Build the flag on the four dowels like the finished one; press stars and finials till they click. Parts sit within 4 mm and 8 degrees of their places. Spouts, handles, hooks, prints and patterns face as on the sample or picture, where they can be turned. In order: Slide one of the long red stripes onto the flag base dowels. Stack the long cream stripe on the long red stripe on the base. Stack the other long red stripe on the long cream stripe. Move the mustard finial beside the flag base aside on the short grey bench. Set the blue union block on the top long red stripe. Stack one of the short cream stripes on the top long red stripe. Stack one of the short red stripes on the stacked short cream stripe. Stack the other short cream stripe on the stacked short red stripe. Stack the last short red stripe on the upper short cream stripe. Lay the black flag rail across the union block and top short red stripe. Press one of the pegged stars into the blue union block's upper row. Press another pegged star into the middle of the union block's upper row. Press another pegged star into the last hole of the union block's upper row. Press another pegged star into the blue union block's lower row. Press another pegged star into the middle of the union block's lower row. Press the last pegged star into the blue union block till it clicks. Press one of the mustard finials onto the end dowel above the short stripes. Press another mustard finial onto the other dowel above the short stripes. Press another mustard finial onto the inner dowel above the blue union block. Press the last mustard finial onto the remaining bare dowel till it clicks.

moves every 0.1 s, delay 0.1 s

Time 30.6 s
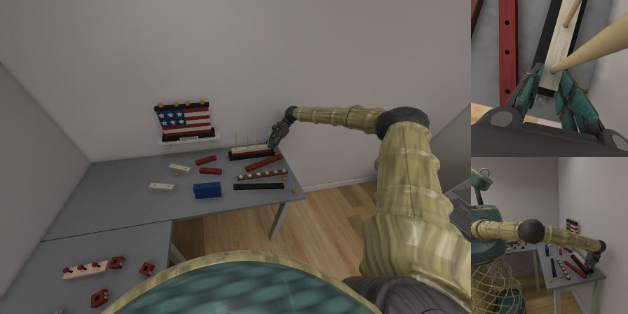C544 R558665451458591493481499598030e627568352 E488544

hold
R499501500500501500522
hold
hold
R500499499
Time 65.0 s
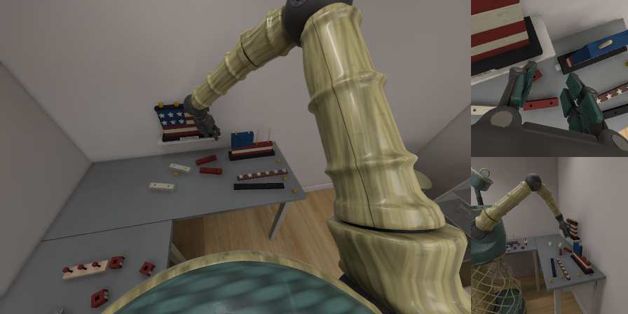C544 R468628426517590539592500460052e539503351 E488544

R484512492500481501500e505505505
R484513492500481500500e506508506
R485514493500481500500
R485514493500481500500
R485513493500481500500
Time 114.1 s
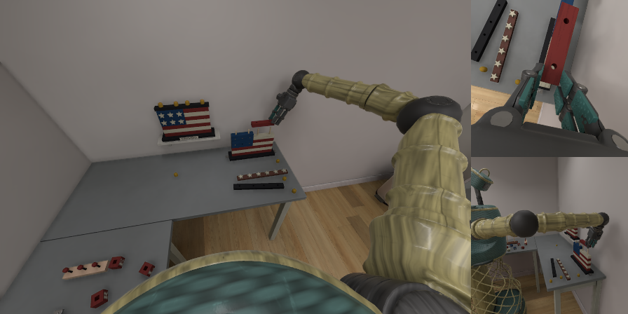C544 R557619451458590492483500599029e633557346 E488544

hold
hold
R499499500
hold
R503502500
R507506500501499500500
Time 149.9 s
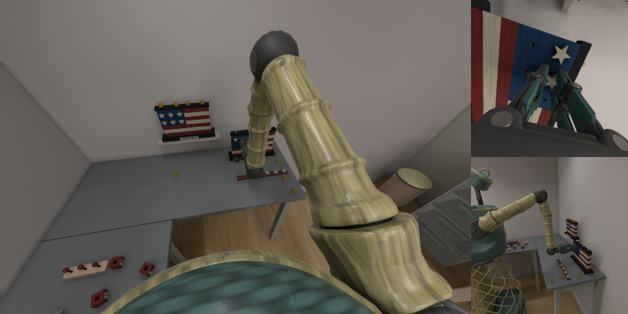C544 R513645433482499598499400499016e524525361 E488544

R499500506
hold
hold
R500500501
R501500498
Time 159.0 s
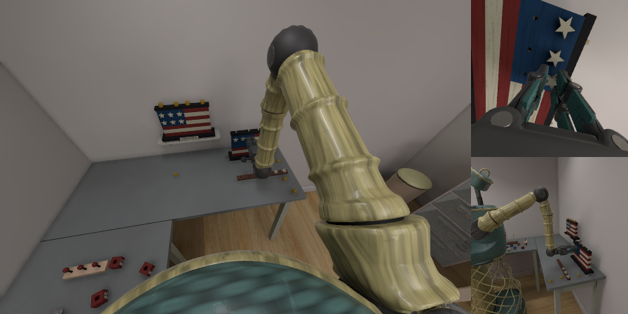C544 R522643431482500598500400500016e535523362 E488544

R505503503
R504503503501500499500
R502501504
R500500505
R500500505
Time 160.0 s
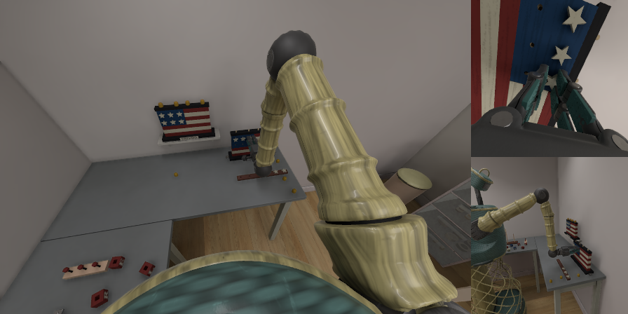C544 R524644436482500598499400499016e535526363 E488544

hold
hold
R500500500
R500500497
R500500497
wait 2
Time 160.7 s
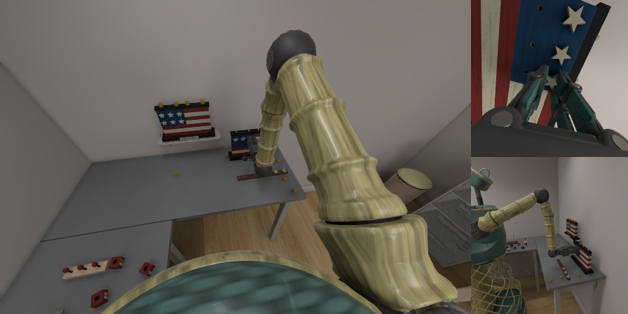C544 R524644435482499598499400499016e535525363 E488544

R500500499500500500515
hold
hold
hold
R501500496
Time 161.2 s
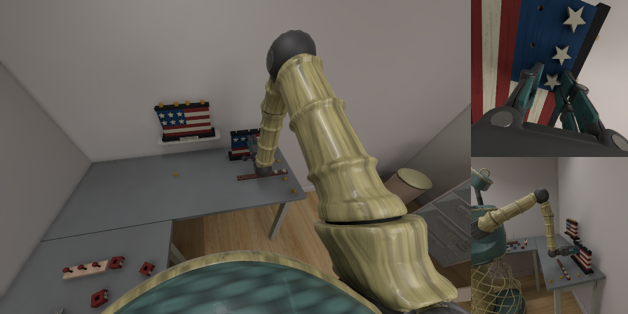C544 R524644435483500598499400499032e535525363 E488544

R502500489e504498500
R503500485498500500500
R504501485496500500500
R505504487492500499500
R507507489487500497500
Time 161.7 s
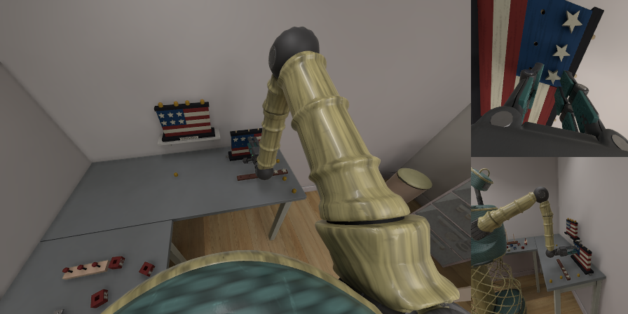C544 R525645430482503598499400502032e536523362 E488544

R508508489484500497500
R509509488483500497500
R509510487482500497500e508476488
R509510488482500497500
R510509488482500497500
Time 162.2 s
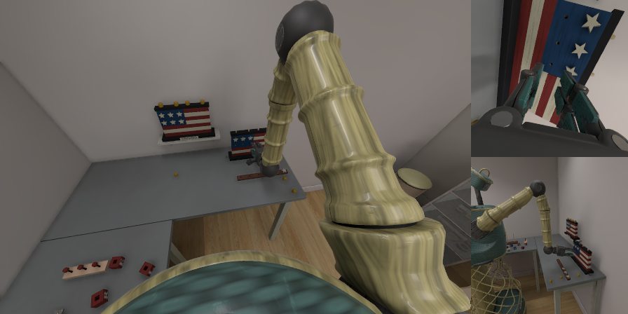C544 R530650424483531594494405530032e538512357 E488544

R509509487481500497500
R509509487481500497500
R509509487481500496500
R509509487482500496500
R509509487482500497500
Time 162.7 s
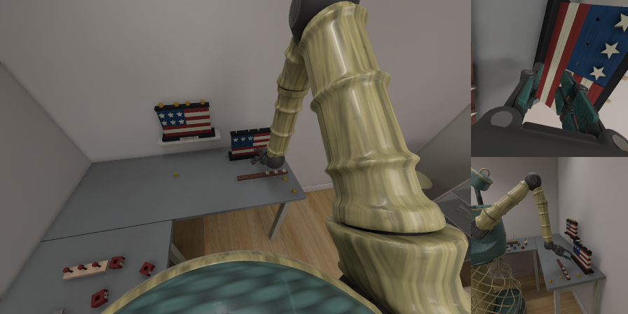C544 R535655417486561578489421560032e541502350 E488544

R509509488482500497500
R510509488482500497500
R510509487481500497500
R509508487481500497500
R509508487482500497500
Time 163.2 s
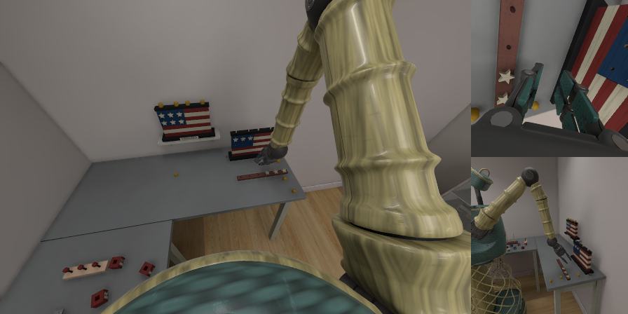C544 R540661410490584553485446583032e547496347 E488544

R509509487482500496500
R509509488482500496500
R508510488482500497500
R508510489483500497500
R507510491483500497500
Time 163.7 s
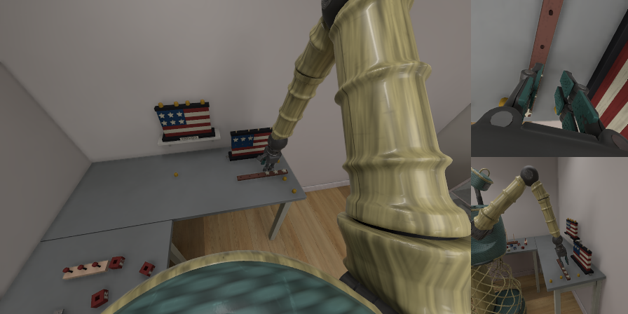C544 R545665404496597526483474595032e555497348 E488544

R504509494486500498500e505513509
R501507497490500498500e500511507
R500504498494500499500e499506504
Re500502502
hold
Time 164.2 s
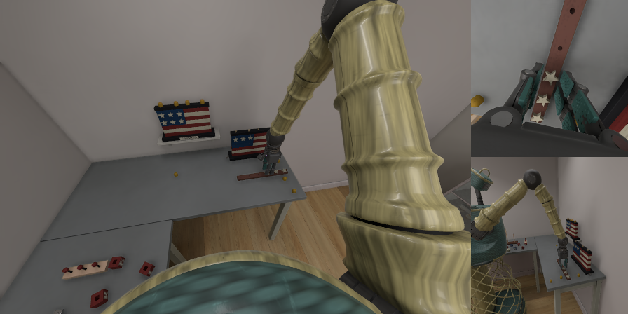C544 R547670400500600500482500598032e557502351 E488544

hold
hold
R500504500
R500508500500499500500
R500511501
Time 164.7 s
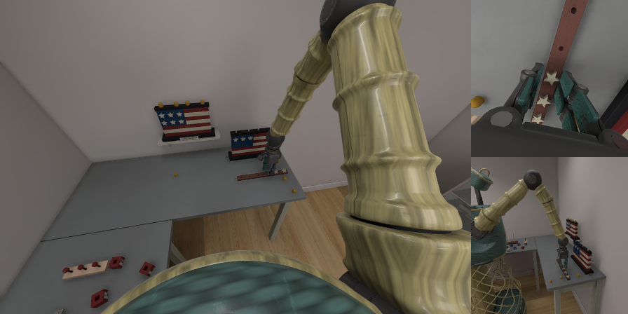C544 R548671400500600500482500598032e557503352 E488544

R499510501
R499505500
hold
hold
hold
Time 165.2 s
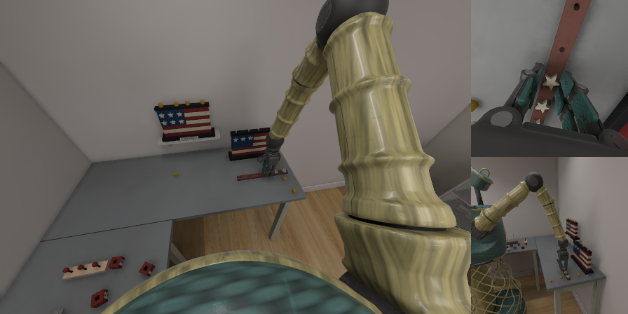C544 R547675400500600500482500598032e557506354 E488544

R500500500500500500469
hold
hold
hold
R500499500
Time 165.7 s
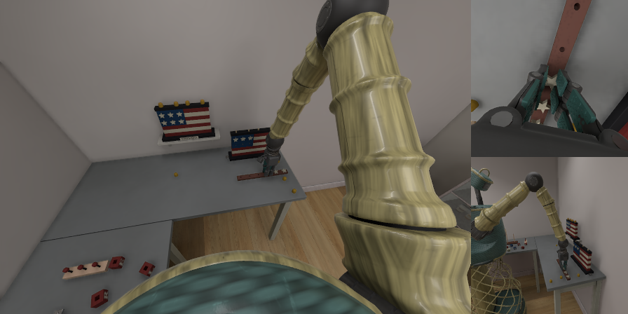C544 R547675400500600500482500598017e557506354 E488544

R500493500
R499486500501500500500
R496486502504500500500
R492489504507500501500
R486493506511500502500
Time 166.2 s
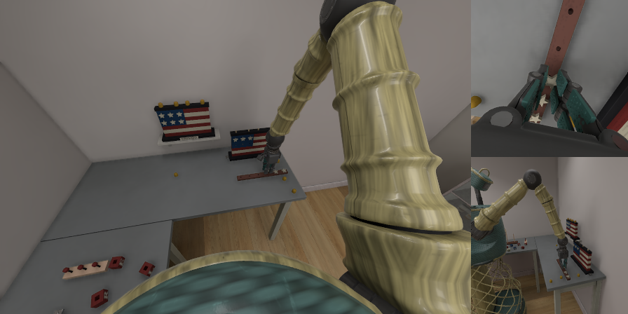C544 R546670401499600504481496598016e557503352 E488544

R482494510516500503500
R480494511518500503500
R480493511519500503500
R480494511519500504500
R480494510519500504500
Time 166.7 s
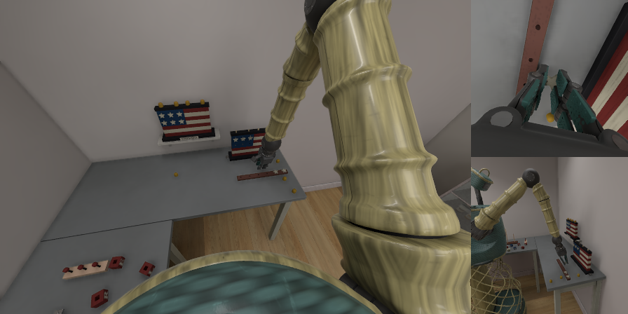C544 R537666407494594533482466592016e547498348 E488544

R480494510518500504500
R480494511519500503500
R480494511519500503500e470510502
R479493511519500504500e473513503
R480494511519500504500e474515504
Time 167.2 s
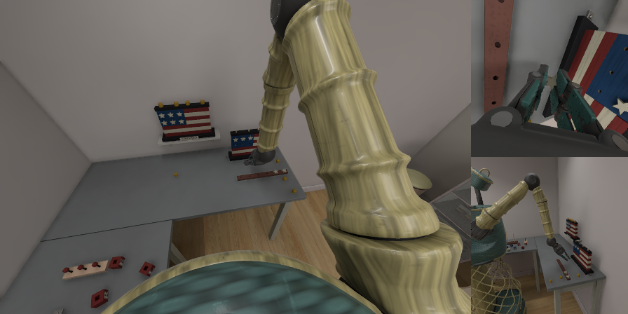C544 R527663412489579560485439577016e531501348 E488544

R480494511519500503500e474519506
R480493511519500503500
R479494511519500504500
R479494511519500504500
R480494511519500503500
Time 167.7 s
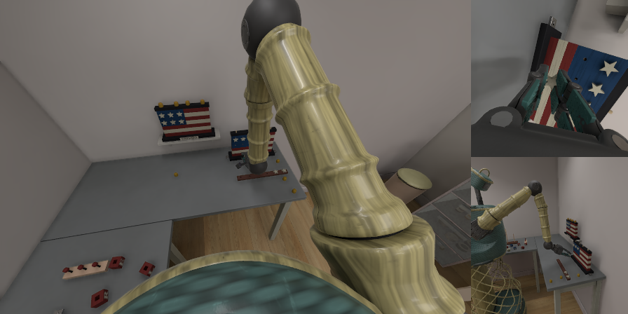C544 R516659418484553584490415552016e518510351 E488544

R480493510519500503500
R480493510520501504500e484530510
R480494511520501504500
R481495512518500504500e499530514
R485496510516499503500e513526517
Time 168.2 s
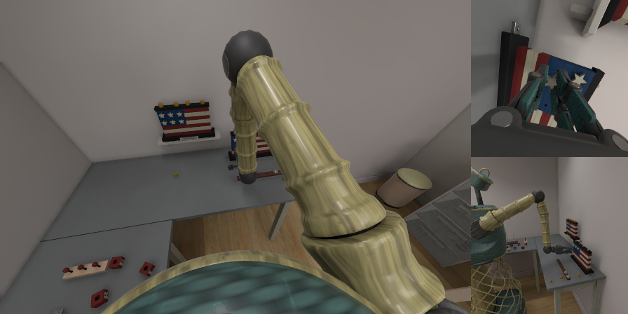C544 R504655424482516597497401516016e508525355 E488544

R491497508512500502500e511521513
R495498506508500501500
hold
hold
hold
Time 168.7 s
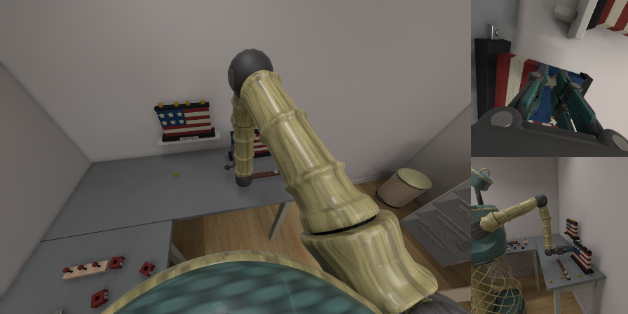C544 R500654427482500598499400500016e511534360 E488544

hold
hold
R501502501
R503503502
R505504503
